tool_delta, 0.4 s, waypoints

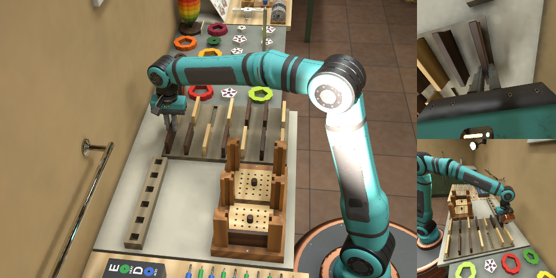R -175 1070 1272, 0 100 0, -99 0 14, 11. Camera 1928, -3 66 75, 100 5 0

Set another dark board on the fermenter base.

R547468384500500500489
